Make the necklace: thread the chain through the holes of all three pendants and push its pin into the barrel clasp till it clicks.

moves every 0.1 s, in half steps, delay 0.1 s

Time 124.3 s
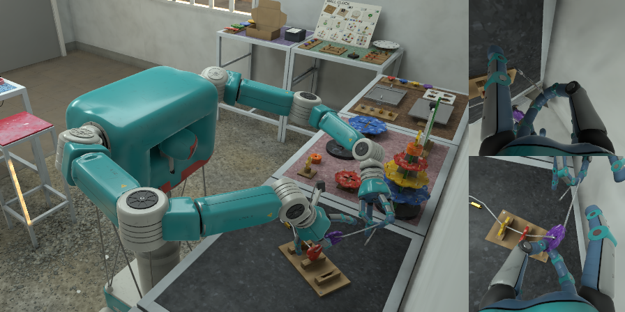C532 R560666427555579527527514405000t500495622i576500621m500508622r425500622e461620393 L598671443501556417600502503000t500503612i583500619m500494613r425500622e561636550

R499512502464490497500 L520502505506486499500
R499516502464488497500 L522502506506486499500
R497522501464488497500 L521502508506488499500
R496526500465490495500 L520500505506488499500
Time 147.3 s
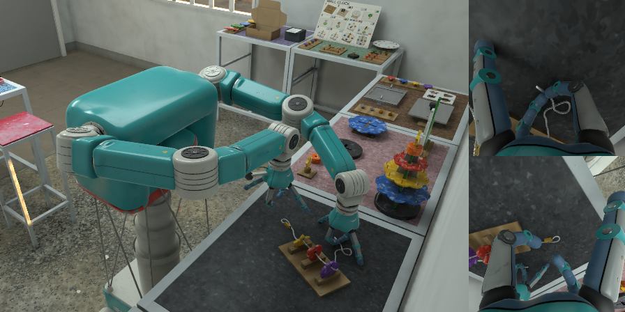C532 R534676472500600500553500585027t500480611i597500608m500520611r404500609e483617422 L580703461500600500591500542000t500506611i591500613m500493611r409500613e551631525

L499490502
L499484502t500494496m500509494r505500504
L500476500496498502500
L502470501494494506500t500494495i498500501m500510493r505500503
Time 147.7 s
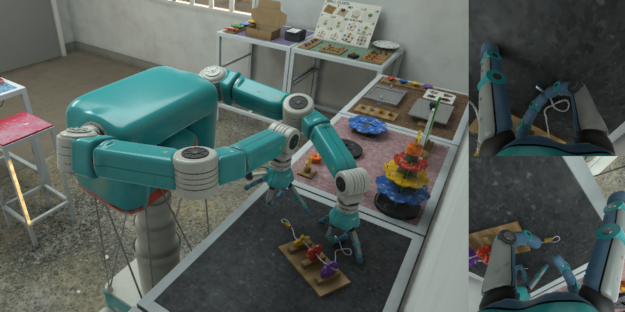C532 R534676472500600500553500585027t500480611i597500608m500520611r404500609e483617422 L580700461500600500590501543000t500505611i587500616m500493612r413500616e552629526

R502500501 L503468502491490511500i498500501r506500503
R510504504 L506466506486486515500i497500502r506500503
R519508507500498500500 L507466507483482520500i496500502r505500503
R530514509500496500500 L509466508482480522500
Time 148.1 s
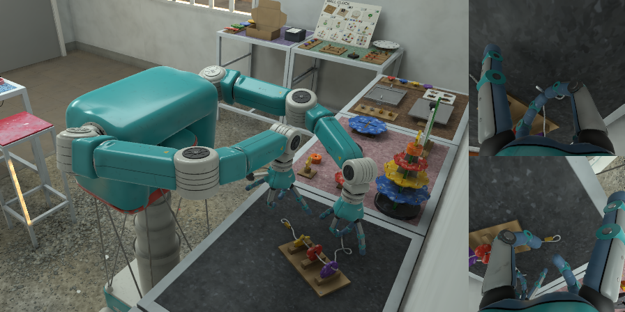C532 R538677473500600500553500585027t500480611i597500608m500520611r404500609e484618425 L581693461487598488583517552000t500505611i582500619m500493612r421500620e555627531

R535520508500496500500 L509468508482480522500r504500502
R534526509 L510472506482480522500i496500502
R528530508498498499500 L510476506482480522500
R518538504 L512478507482480522500
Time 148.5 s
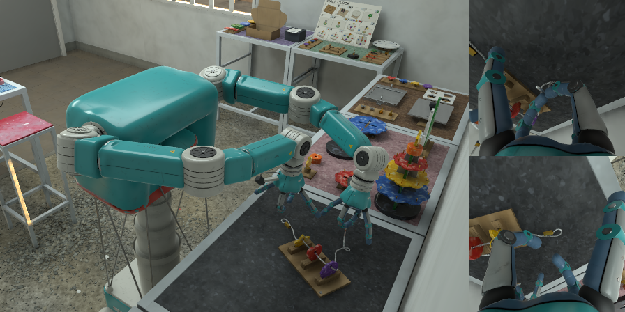C532 R544683475500600500551500586027t500480611i597500608m500520611r404500609e486623432 L583688462476594474572535560000t500505611i579500620m500493612r424500621e558628538

R510544504 L515482507482480522500i497500501
R502548504501498498500 L515482507480480521500
R499544502 L515484507481480519500
R499534502500500500500 L515484507484480518500
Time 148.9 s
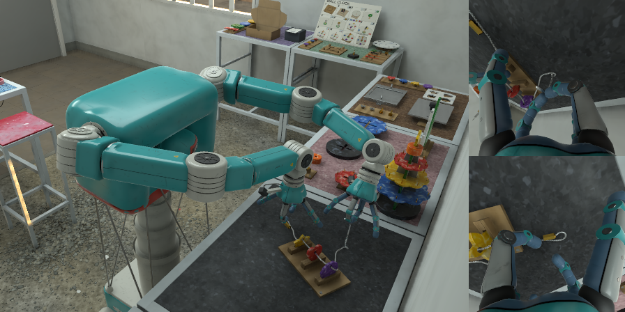C532 R545694475500600500550500587027t500480611i597500608m500520611r404500609e487629434 L587684463467583455554556564000t500505611i576500622m500493612r424500621e560631544

R499524502 L510486506485484517500
R497516501 L507490504490488513500
R497508501 L503494502493492507500
hold
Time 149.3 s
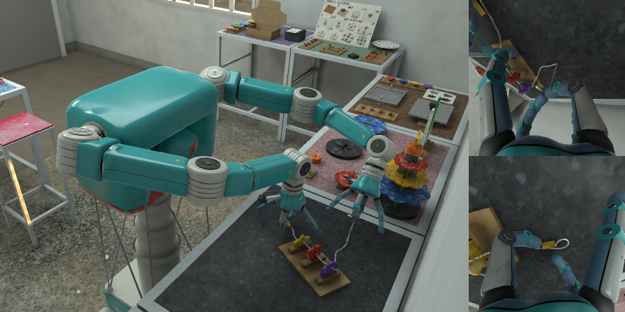C532 R545698475500600500550500586027t500480611i597500608m500520611r404500609e487632435 L589682463464577447544564563000t500505611i576500621m500493612r424500621e561633547

L499496502499500502500
L499496502
R500496500
hold
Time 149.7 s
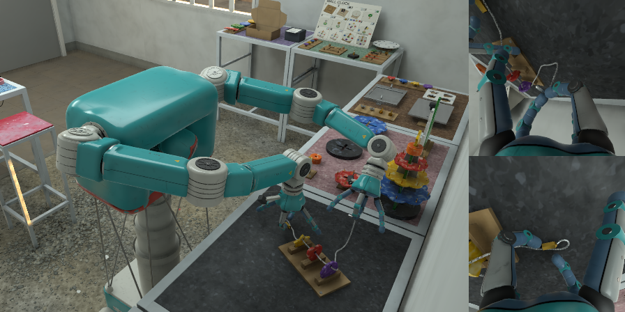C532 R546698475500600500550500586027t500480611i597500608m500520611r404500609e487632435 L589682463463577447543564563000t500505611i576500621m500493612r424500621e561633547

hold
hold
hold
hold
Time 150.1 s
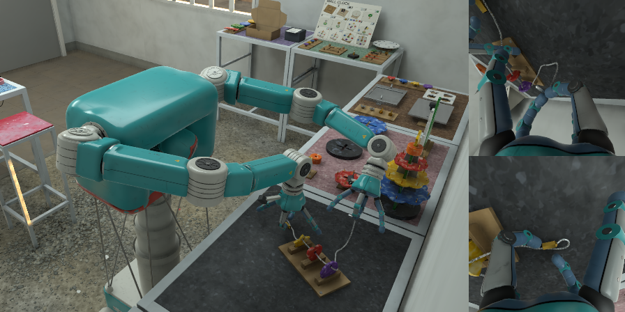C532 R546698475500600500550500586027t500480611i597500608m500520611r404500609e487632435 L589682463463577447543564563000t500505611i576500621m500493612r424500621e561633547

hold
R499500502
R500504500
R502506501
R502508501
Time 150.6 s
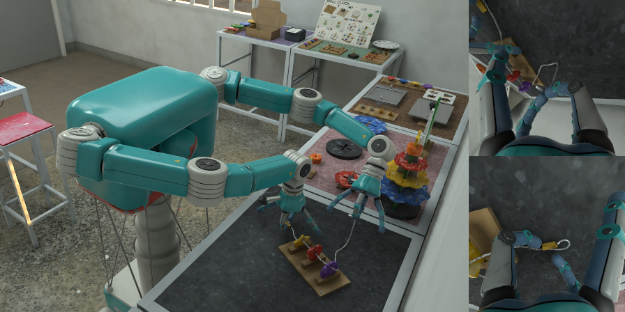C532 R546699475500600500550500586027t500480611i597500608m500520611r404500609e487632436 L589682463463577447543564563000t500505611i576500621m500493612r424500621e561633547

R502508501
R500508500
R497506501
R494504499t500501500m500499500
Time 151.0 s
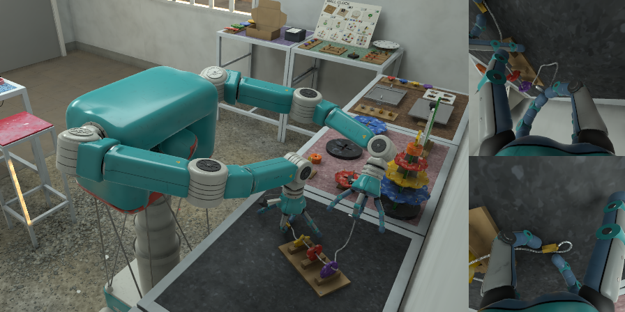C532 R546701475500600500550500586027t500480611i597500608m500520611r404500609e487634437 L589682463463577447543564563000t500505611i576500621m500493612r424500621e561633547

R491500499
R491498499t500504498i498500502m500495498r501500501
R493496500t500504500i500500501m500496500r500500499e500492496
R493496500t500503499i499500501m500496498r501500500
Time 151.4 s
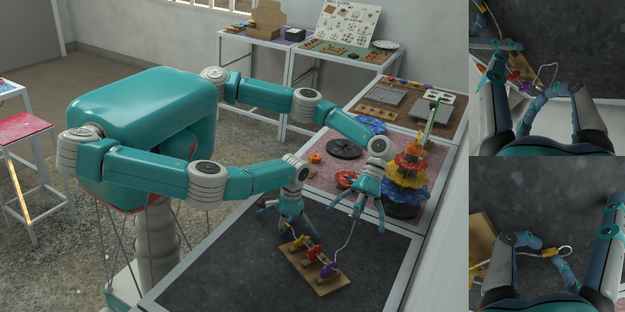C532 R545702475500600500550500586020t500483610i596500609m500517610r404500609e486633435 L589682463464577447543564563000t500505611i576500621m500493612r424500621e561633547

R494496499t500506497i497500503m500491495r502500502
R496498500t500501499i500500499m500498499r498500498
Rt500503498i499500501m500495498r499500499
Rt500497503i502500498m500504504r497500497
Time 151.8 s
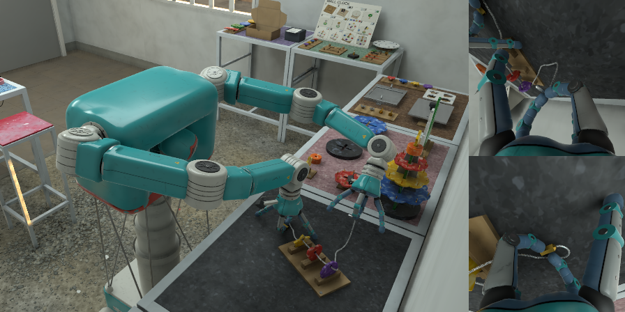C532 R544701475500600500550500586012t500487609i594500610m500512608r407500611e486633434 L589682463463577447543564563000t500505611i576500621m500493612r424500621e561633547

Rt500497502i502500498m500505503
R496498502m500505503
R493498503
R493500503i502500498
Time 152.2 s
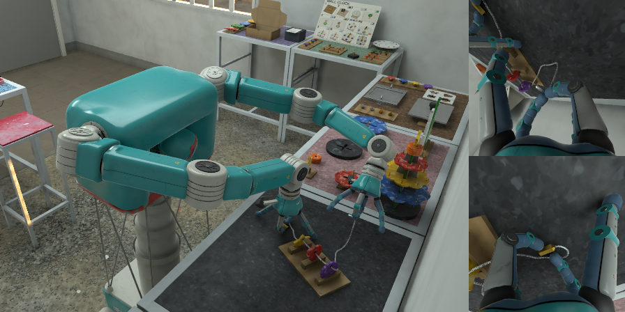C532 R544702475500600500550500586019t500484611i593500611m500516611r407500612e486633434 L589682463463577447543564563000t500505611i576500621m500493612r424500621e561633547

R496502502i502500498
R499504502i502500498
R500502500i502500498
R500502500i504500497r498500498
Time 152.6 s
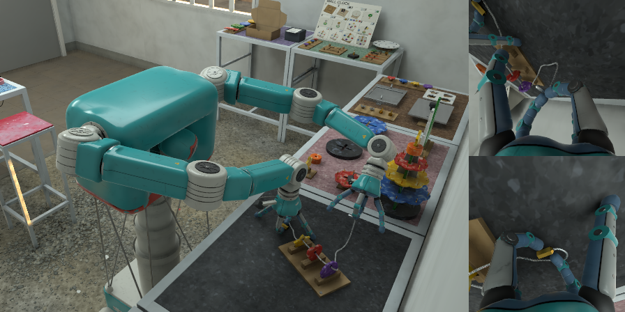C532 R543702475500600500550500586019t500484611i592500612m500516611r407500612e486633434 L589682463464577447543564563000t500505611i576500621m500493612r424500621e561633547

R499498502i503500497
R497496501i505500495r497500497
hold
Rr496500496
Ri504500497
